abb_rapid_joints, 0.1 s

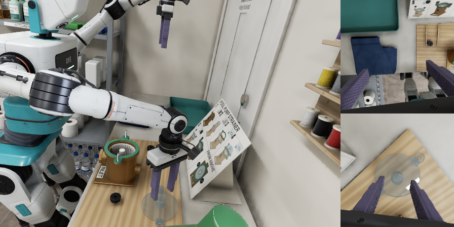R joints 104 41 -121 75 -74 72 -100, 552 -310 78, 0 0 -100, -77 -63 0, 58. L joints 139 21 -117 48 -51 115 -150, 500 240 473, 0 0 -100, 9 -100 0, 128. Torso joints 352. Base. Camera 489 -868 602, 8 91 -40, 99 -3 14
T_ROB_R: MoveAbsJ [103.9,41.0,-121.4,75.4,-73.8,71.6,-100.4], vmax, fine, tool0;
T_ROB_R: g_MoveTo 57.8;
T_ROB_L: MoveAbsJ [139.0,21.2,-117.5,48.2,-51.4,115.1,-150.3], vmax, fine, tool0;
T_ROB_L: g_MoveTo 128.0;
Set_torso [351.9];
Set_base [0.0,0.0,0.0];

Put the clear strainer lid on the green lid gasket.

T_ROB_R: MoveAbsJ [102.6,40.8,-121.5,75.2,-74.3,70.4,-100.2], vmax, fine, tool0;
T_ROB_L: MoveAbsJ [138.9,21.1,-117.5,48.0,-51.4,115.1,-150.3], vmax, fine, tool0;
Set_base [0.1,0.1,0.0];
